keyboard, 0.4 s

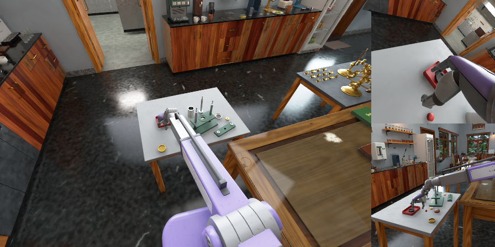R -163 849 723, 0 100 0, -61 0 79, 67, tips 15 7 122, 24 88 123, 7 88 123, -9 32 78, -18 32 70. Base. Head -12 49. Camera 920, 0 75 66, 100 0 0

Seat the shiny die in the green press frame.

> f3 s92 q4
